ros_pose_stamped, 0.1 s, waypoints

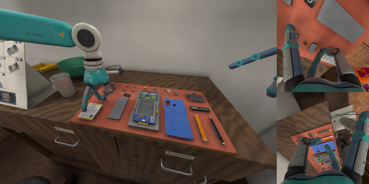R 362 -217 186, 1 1 -100, -47 89 0, 16, tips 0 -15 123, 96 0 109, 0 15 123, -96 0 109. L 409 231 43, -9 2 -100, -21 -98 0, 0, tips 0 6 122, 85 0 117, 0 -7 122, -79 0 120. Base. Camera 161 19 291, 78 18 -60, 22 -98 0
right_pose: {position: {x: 0.3615, y: -0.2174, z: 0.1864}, orientation: {x: -0.239, y: 0.971, z: 0.003, w: 0.005}}
right_gripper: {position: 0.0163}
right_thumb: {thumb_x: 0.0000, thumb_y: -0.0149, thumb_z: 0.1231}
right_index: {index_x: 0.0960, index_y: 0.0000, index_z: 0.1088}
right_middle: {middle_x: 0.0000, middle_y: 0.0148, middle_z: 0.1231}
right_ring: {ring_x: -0.0959, ring_y: 0.0000, ring_z: 0.1088}
left_pose: {position: {x: 0.4091, y: 0.2311, z: 0.0429}, orientation: {x: -0.993, y: 0.108, z: 0.045, w: 0.005}}
left_gripper: {position: 0.0000}
left_thumb: {thumb_x: 0.0000, thumb_y: 0.0056, thumb_z: 0.1220}
left_index: {index_x: 0.0851, index_y: 0.0000, index_z: 0.1173}
left_middle: {middle_x: 0.0000, middle_y: -0.0073, middle_z: 0.1223}
left_ring: {ring_x: -0.0792, ring_y: 0.0000, ring_z: 0.1200}
base: {forward: 0.0000, left: 0.0000, turn_left: 0.000}

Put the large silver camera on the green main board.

right_pose: {position: {x: 0.3617, y: -0.2176, z: 0.1863}, orientation: {x: -0.237, y: 0.972, z: 0.001, w: 0.007}}
right_gripper: {position: 0.0161}
right_thumb: {thumb_x: 0.0000, thumb_y: -0.0148, thumb_z: 0.1231}
right_index: {index_x: 0.0966, index_y: 0.0000, index_z: 0.1088}
right_middle: {middle_x: 0.0000, middle_y: 0.0143, middle_z: 0.1236}
right_ring: {ring_x: -0.0965, ring_y: 0.0000, ring_z: 0.1088}
left_pose: {position: {x: 0.4473, y: 0.1461, z: 0.0662}, orientation: {x: -0.999, y: 0.047, z: 0.022, w: 0.002}}
left_thumb: {thumb_x: 0.0000, thumb_y: -0.0007, thumb_z: 0.1186}
left_index: {index_x: 0.0828, index_y: 0.0000, index_z: 0.1187}
left_middle: {middle_x: 0.0000, middle_y: 0.0041, middle_z: 0.1157}
left_ring: {ring_x: -0.0757, ring_y: 0.0000, ring_z: 0.1219}
base: {forward: 0.0008, left: 0.0000, turn_left: 0.001}
